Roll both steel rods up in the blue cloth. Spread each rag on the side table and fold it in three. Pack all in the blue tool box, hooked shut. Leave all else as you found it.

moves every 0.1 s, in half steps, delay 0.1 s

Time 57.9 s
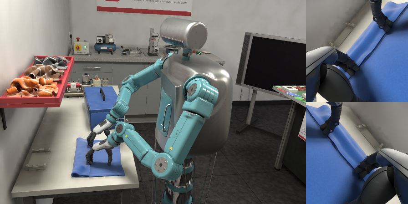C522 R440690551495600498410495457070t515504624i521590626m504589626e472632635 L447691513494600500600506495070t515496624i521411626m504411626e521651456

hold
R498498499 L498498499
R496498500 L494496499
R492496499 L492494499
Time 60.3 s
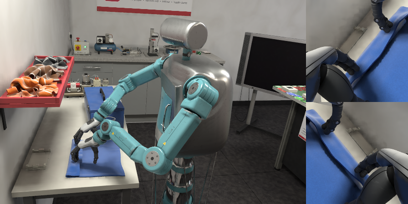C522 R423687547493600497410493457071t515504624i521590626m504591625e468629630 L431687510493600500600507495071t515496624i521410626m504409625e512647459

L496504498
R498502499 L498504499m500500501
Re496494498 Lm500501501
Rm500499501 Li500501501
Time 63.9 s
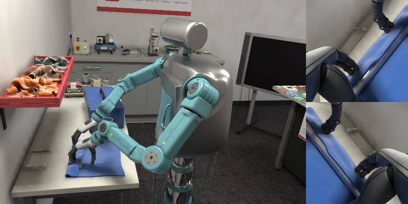C522 R421687547493600496410492457071t515504624i521590625m504590626e467628629 L429687510492600501600508496071t515496624i521411625m504410625e511647459

R518508504i500497501 L519510502
R520508504 L518512504
R518510504 L518512504
R518510504 L518514504m500502500
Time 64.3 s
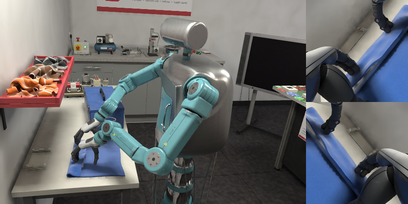C522 R425687548492600496410491457071t515504624i521589626m504590624e468629630 L432687510491600501599509496070t515496624i521411626m504410625e513648458

R517512505i500497500m500498501 L518514504i500502500
R517510505i500498500 L519512502
R517510505 L517510501
R514510504 L513510501i499500500
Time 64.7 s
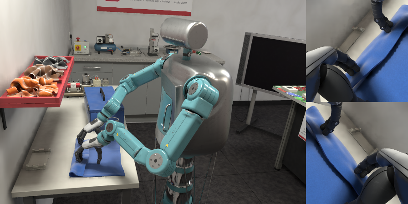C522 R428687548492600496410492457069t515504624i521588626m504588625e469630632 L436687511491600501600509496069t515496624i522413626m504412625e515649458

R510506502i500499500m500501501 L510508502i499500500
R510504502i500499500 L510504502
L508504501
R504504502m501500500
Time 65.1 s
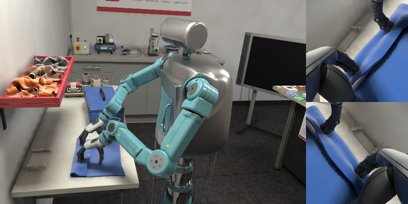C522 R430688549493600497410492457070t515504624i521589625m504589626e470630632 L437688512492600501600508496070t515496624i521411625m504411625e516649457

Rm501500500 Li501501500
Lm500499500
hold
hold
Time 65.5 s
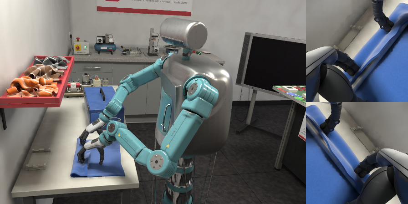C522 R430688549494600497410493457070t515504624i521589625m505589626e470630633 L438688511493600500600507496070t515496624i521411625m504411625e516649457

Rm499500499 L500500500
hold
R500498500 L500498500
R501486498 L500486500
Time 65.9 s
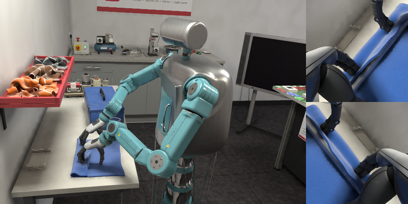C522 R430688549494600497410493457070t515504624i521588625m504589625e470630633 L438688512493600500600507496070t515496624i521411625m504411625e516649457

R503474499i501500500 L502472501
R503466499i500501500 L503466499
R502468501500502500500e489484504 L502468501e488488493
R500480500 L500480500
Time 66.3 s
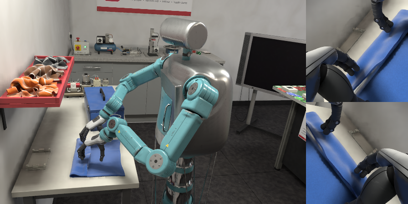C522 R431683549494600497410493457070t515504624i521588625m504589625e469629633 L438683512493600500600507496070t515496624i521411625m504411625e515648457

R500494500 L500492500i500499500
hold
hold
R509496504501502498500t500503500i500498500m500497500 L511496500500498500500t500496500i500503500m500503500
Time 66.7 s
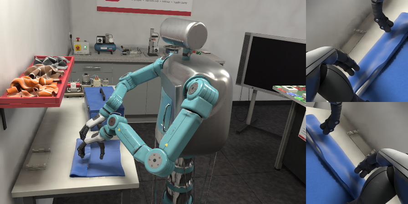C522 R431681549494600497409493458070t515504624i521589625m504589625e468627633 L438681512493600500600507496070t515496624i521411625m504411625e514647456

R519492511501506498500t500509500i500492500m500492500 L522494499501494498500t500491500i500509500m500508500
R531490518501510498500t500513500i500488500m500488500 L537492496499490497500t500487500i500512500m500512500
R540492522501512498500t500512500i500488500m500488500 L545492496499488497500t500488500i500512500m500512500
R548494525502514496500t500511500i500488500m500488500 L554492497499486497500t500489500i500512500m500512500
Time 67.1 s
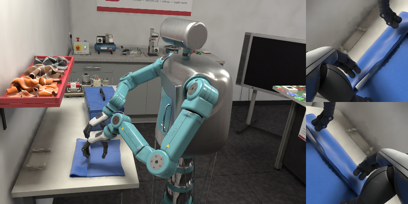C522 R436679551495600498407494463052t515513624i521580626m504580625e469628635 L444680511494600500600506501051t515486624i521420625m504420625e516648455

R552496525502516496500t500510500i500489500m500489500 L557496499500484496500t500491500i500511500m500511500
R556500522502514496500t500508500i500494500m500496500 L557502499500486496500t500492500i500505500m500505500
R557508521502512496500t500502500i500496500m500496500e512510507 L555506500500488496500t500498500i500504500m500504500
R553516519501510498500t500503500 L555516500499490497500t500497500
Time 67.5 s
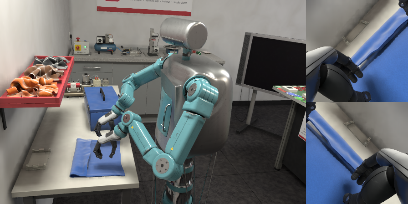C522 R447679557497600499404497472030t515524624i521568626m504569625e473630638 L456679511496600500599504511030t515476624i521431625m504431625e522651455

R552524516501508498500t500502499i500496499 L552524501499490497500t500498499i500503499
R546526514501508498500t500501500i500499500 L545526502501492498500t500499500i500501500e528510497
R537524510501506498500t500501500i500501500 L533524504501494498500t500499500e521506496
R526520505501504498500 L523520502
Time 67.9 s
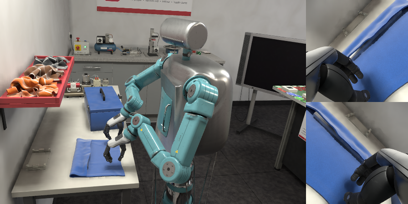C522 R457684560498600499402498479026t515526624i521566625m504567625e476634639 L466684511498600500598502517026t515474624i521434625m504432625e529654455

R518514504i500501500 L514514502500498500500
hold
R502502501 L502502501
hold
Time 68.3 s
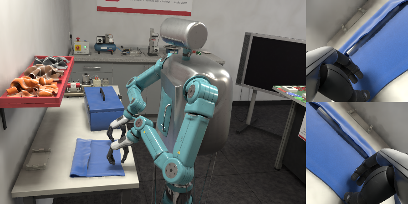C522 R461686561498600499402498480026t515526624i521567625m504567625e478636640 L469686511498600500598502519026t515474624i521433625m504432625e532655455

hold
R500506500500502500500t500502500i500497500m500498500 L500506500t500498500i500503500m500503500
R500512500i500498500m500499500 L500512500499498497500i500502500m500501500
R500516500t500507499i500495499m500498500 L501516498t500493499i499505499m500503499
R498516499502500501500t499500500i500499500m500501500 L500516500t499500500i500501500m500501500
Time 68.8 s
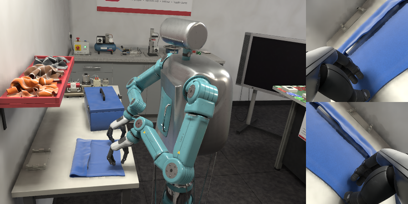C522 R461687561498600499402498481023t515527624i521566625m504566625e479636639 L469687511498600499598502519023t515472624i521435625m504434625e532655455

R498516499t500505499i500496499m500498500 L500516500t500495499i500504499m500503499
R500516500t500499500i500500501 L500514500t500501500i500499500m500501500
Rt500503500i500498500 L500510500t500497500i500502500
Rt501508498i500495499m500497499 Lt500502501i500498501
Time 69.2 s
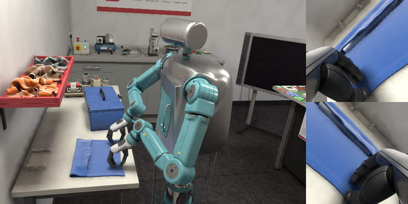C522 R460691560498600500402498481017t515531624i521562625m504565625e480638639 L469690511499600499598501520016t515469624i521438625m504436625e533656455

Rt500499501i500501500m500499500 Lt500498500i500501500m500501500
Lt501494499i500504499m500503500
Rm500501501 Lt500496499i500503499m500502500
R500502500 L498502499t500499500
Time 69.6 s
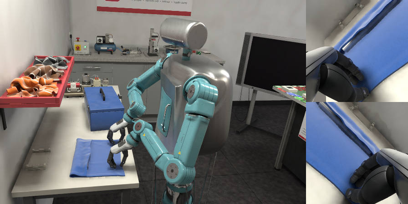C522 R460691561498600500402498481015t515532624i521562625m504563625e480638639 L469691511499600499598501520014t515467624i521438625m504437625e533656455

R500504500 L498504499
R500506500 L501506498
R500506500 L501506498t500502500i500499501
R500506500t500499500 L500506500
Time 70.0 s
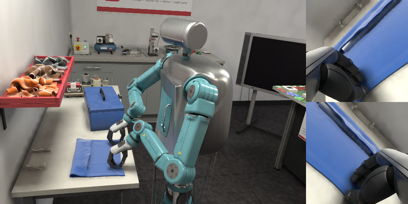C522 R460691561498600500402498481018t515531625i521563625m504564625e480638639 L469691511499600499598501520011t516466624i521441624m504438625e533656455

hold
R500506500 Lt500502501
Rt500498500
Rm500501500
hold
Rt500502500i500498500m500498500 Lt500501500i500499500
R498506499t500504500i500496500m500496500 Lt500496499i500502499m500502500
R496504500i500495500m500496500 L498506499t500493498i500504499m500503499
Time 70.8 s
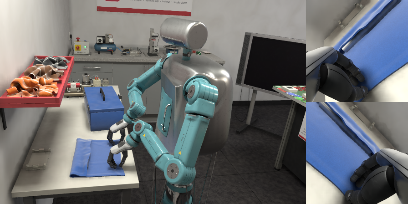C522 R460692560498600500402498481017t515530624i521563625m504563625e480638639 L469692511499600499598502520011t515466624i521441625m504439625e533656455

R496504500t500504500i500495500m500495500 L495504498
R496506500t500504500i500495500m500495500 L495504498
R496506500t500504500i500495500m500495500 L496504498
R496504500t500504500i500494500m500495500 L496504498i500501500
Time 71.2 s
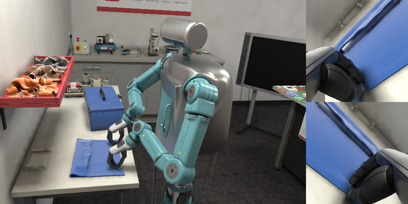C522 R459692560498600500402498481007t515535624i521557626m504557625e480638639 L468692511499600499598501520002t515460622i521445624m504442624e533656455

Rt500504500i500494500m500495500 L495504498m500500501
R496506500t500505500i500493499m500495500 L495506498t500498500m500501501
Rt500505500i500493498m500494500 Li500501500
Rt500503499m500494499 Lt500497499
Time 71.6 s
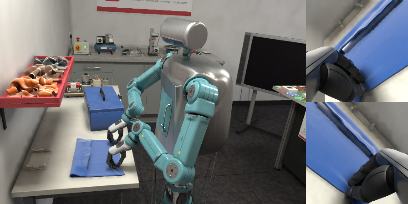C522 R458691560498600500402498481000t515537625i521552626m504552626e479637639 L467692511498600499598502520001t515460622i521446624m504443624e533655455

Rt500505499m500498499 Li500501500m500501500
Rt501510497i499493498m501497498 Lt500496499
R502506501t501514496i499491497m501496498 L500506500
hold
Rm500496498 Li500502500
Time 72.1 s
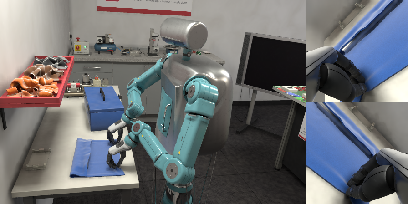C522 R458691560498600500402498480000t515537625i521551626m504551626e479637639 L467692511498600499598502520000t515460622i521446624m504444624e533655456

R499504502t501518494i499489496m500495497 L500504500t501492497i500505498m500502499
R499500502t502523491i498485494m500493496 L498498499t502487495i499508497m500504499
R497494501t502523491 L497492501t502486495
R494488499t502523491i497485493m501493497 L496484500
R491482500501502498500 L492478499i500507497m500503499
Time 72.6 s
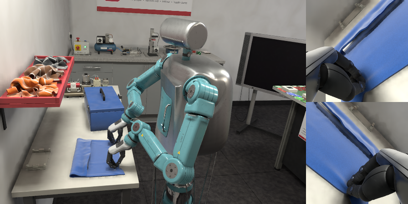C522 R458691560498600500402498481000t515541624i522545624m504550625e479637639 L466691511499600499598501520000t516455621i521448623m504446624e532655456

R487478499 L487476499t502491496i500508497
R486476498 L484474497501500498500t502490496m500502499
R502504501 L503506499500500500500t500505503i500500501m500500502
Lt500504503i500501501m500501502
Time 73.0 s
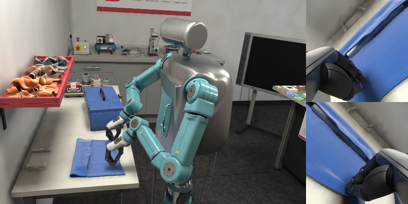C522 R456686560499600500402499481000t514540624i521544623m505549625e477636638 L464686510499600500598501520000t515454621i521447624m504448623e529655456

L508510501t501503503i500502501m500502502
Lt501501500i499501499m501500500
Lt502491497i499507497m500503498
Lt502483493i499512495m500506497
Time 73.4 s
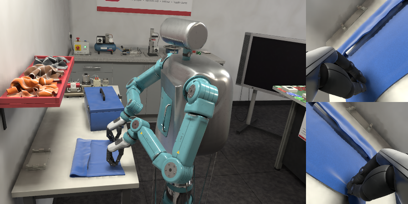C522 R457688560499600500402499481000t514540624i521544623m505549625e478637638 L465688511499600499598501520000t515458624i521447626m504448625e531655456

Lt503481493i499513495m500507497
L502500501t503484494i499512496m501505498
L506502501t502495497i499503498m500498499
L510504502t501510501i500490501m500491501
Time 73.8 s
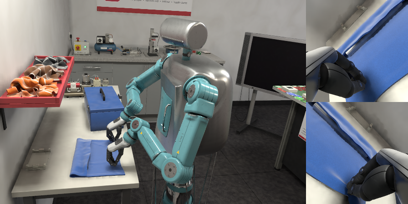C522 R457688560499600500402499481000t514540624i521544623m505549625e478637638 L465688511499600499598501520000t514455623i522449625m504450624e531655456

L510504502t500518501i499485500m500487501
L506504501t500517502m500490501
L504506500i499491500m500490501
L502510501m500494500
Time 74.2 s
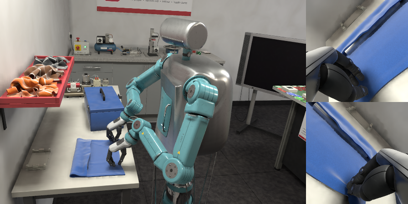C522 R457688560499600500402499481000t514540624i521544623m505549625e478637638 L467689511499600499598501520016t515469624i522436625m504439625e532656456

L502512501
L500510500
hold
L500502500
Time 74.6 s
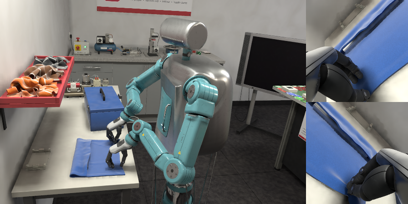C522 R457688560499600500402499481000t514540624i521544623m505549625e478637638 L468691511499600499598501520025t515473625i521432625m504433625e533656456

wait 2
Lt500501499
L500502500
L500504500
L500504500
L500504500
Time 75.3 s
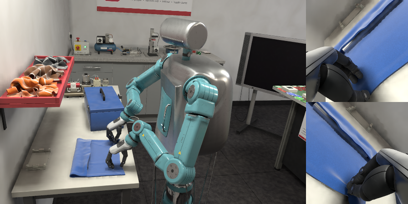C522 R457688560499600500402499481000t514540624i521544623m505549625e478637638 L468691511499600499598501520026t515474624i521433625m504433625e533656456

L500504500t501500501
L500504500m500499500
Li500501499m500500501
Lt501495499i500505499m500502500
Lt501496499
Lt501497499i500503500
hold
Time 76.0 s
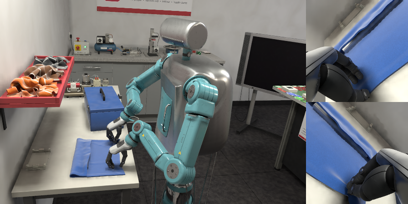C522 R457688560499600500402499481000t514540624i521544623m505549625e478637638 L467692511499600499598501520021t515471624i521436625m504435625e533656456

L500504500t500496499i500503499m500502499
L496506498t500494499i500504499m500503499
L494504499
L494504499
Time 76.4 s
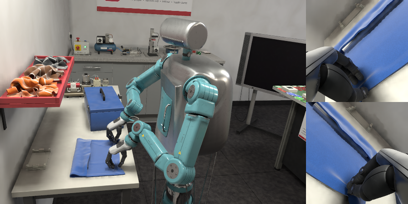C522 R457688560499600500402499481000t514540624i521544623m505549625e478637638 L467692511498600499598502520014t515467623i521438624m504437624e533656456

Lt500497500i500503500
L495504498m500501501
L495504498i500502500
L494504499t500498500i500502500m500502501
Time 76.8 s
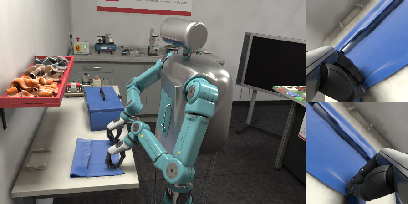C522 R457688560499600500402499481000t514540624i521544623m505549625e478637638 L466692511499600499598502520008t515463623i521442624m504439624e533656456

Lt500497499i500502500
L496506498i500502500m500501500
Lt501497499i500502500m500501500
hold
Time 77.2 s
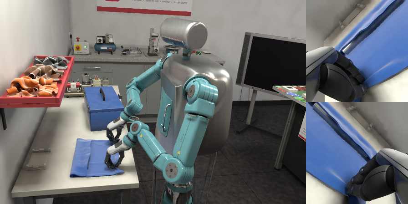C522 R457688560499600500402499481000t514540624i521544623m505549625e478637638 L465692511498600500598502520004t515462622i521444624m504442624e532656456

L501504498500500500500
Li500501500
Lt500497500
Lm500501500
Lt500496499i500502499
L500500500t501490497i500506498m500503500
L498492499t501486495i500509497m500505499
L496486498
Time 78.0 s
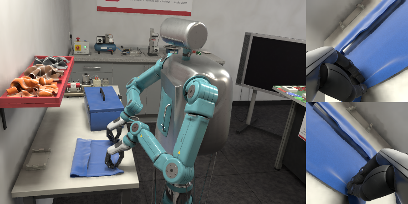C522 R457688560499600500402499481000t514540624i521544623m505549625e478637638 L465692511498600500598502520002t516461623i521445624m504443624e532656456

L496482498t501487495i499510497m500504499
L498488499t501486495i499510496
Lm500503499
L500498500i499511496m500503499
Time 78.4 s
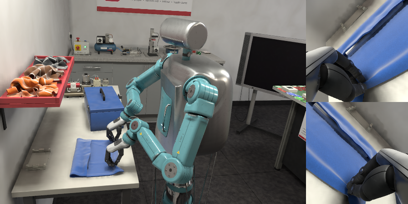C522 R457688560499600500402499481000t514540624i521544623m505549625e478637638 L464689510498600500598502520000t516460623i521445624m504446624e531655456

Lt501485494m500504498
hold
hold
R496494498 L494494499
R490486498 L489484500
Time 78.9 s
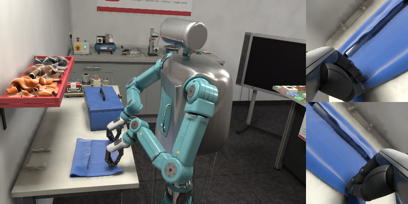C522 R457688560499600500402499481000t514540624i521544623m505549625e478637638 L464689510498600500598502520000t516460623i521446625m504447624e531655456

R482476496 L484476497501502498500t501484494
R476472496 L477470497
R470470493499498497500 L472468494501500498500
R466470492 L467468494501500498500i499512496
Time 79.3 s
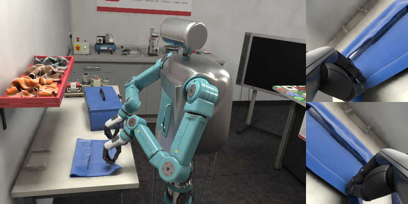C522 R453684560499600500402499481000t514540624i521544623m505549625e476635638 L461684510499600500598501519000t516460623i521445625m504447624e528654457

R462472492 L466472494500500496500m501504499
R460476491501500498500e476478490 L462476492i499512495
R458478492502500496500 L459480493502500496500i498512495
R456478491500500496500 L458482492502500496500t501483493i498512495m500504498
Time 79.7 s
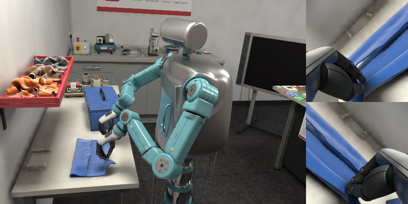C522 R446678558501600500402501481000t514540624i521544623m505549625e472631637 L454678508501600500598499519000t516460623i522446625m505448624e521652458

R454480491500500496500 L456482491
R451482492502500496500 L456482491501500498500e464480502
R451484492502500496500 L457486490502500496500
R450486489 L455490489502500496500
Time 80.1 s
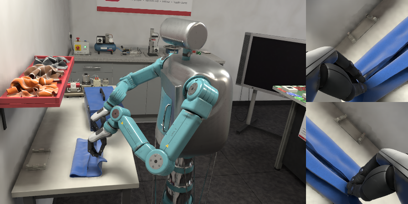C522 R436674556504600501402504481000t514540624i521544623m505549625e468627634 L445674507504600501598496519000t516460623i521446625m504448624e514649459

R452492490499500497500 L456492491502500496500
R454496491500500496500 L458496492
R454500491 L456500491499500497500
R454506491501500498500 L456506491
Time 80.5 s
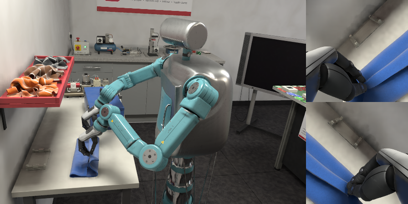C522 R426672554507600501402507481000t514540624i521544623m505549625e465625630 L436673505507600502598493519000t516460623i521446625m504448624e508645461

R454512491 L458510492501500498500
R453516492501500498500 L458516490501500498500
R454518491e489492475 L458518490501500498500
R454520491501500498500 L458520490
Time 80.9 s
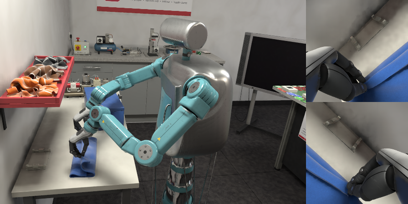C522 R416674552509600502402509481000t514540624i521544623m505549625e463625625 L427675503509600502598491519000t516460623i521446625m504448624e503643464

R456522491 L459522493501500498500
R458524492 L461522494
R458524492 L462522492
R462526492 L465524491
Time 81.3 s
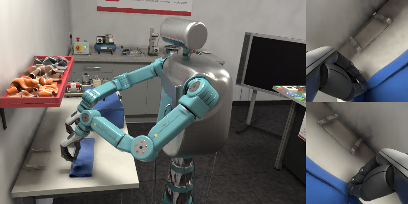C522 R407679550510599502402510481000t514540624i521544623m505549625e461624619 L418679501511599502598489519000t516460623i521446625m504448624e499640467

R468524493 L471522492
R474522495500500500500 L477520497
R482516496 L484514497
R488510497 L488508497
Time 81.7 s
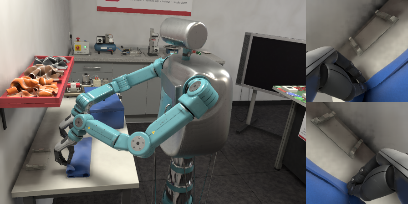C522 R400684549510599502402511481000t514540624i521544623m505549625e460625613 L412684500511599502598489519000t516460623i521446625m504448624e496638470

L494504499
hold
R499500502
hold
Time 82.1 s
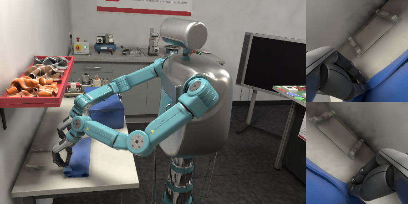C522 R398685548510599502402510481000t514540624i521544623m505549625e460625611 L410685500510599502598489519000t516460623i521446625m504448624e495637471

hold
R498502499 L498500499
R496502498 L496500498
R492500499 L492502499
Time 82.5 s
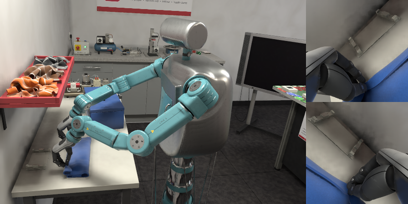C522 R398686548510599502402510481000t514540624i521544623m505549625e460625611 L410685500510599502598490519000t516460623i521446625m504448624e495637471

R490500498 L490502498
R488502497 L488502497
R488502497 L488502497
R486502498 L486502496500498500500
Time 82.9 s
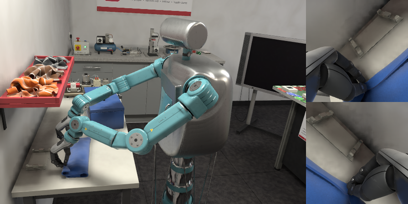C522 R396686548510599502402510481000t514540624i521544623m505549625e460624609 L408686499510599502598489519000t516460623i521446625m504448624e494636472

R486502498 L486502498
R487502499 L487502499
R488502497 L488502497
R486502496 L486502496
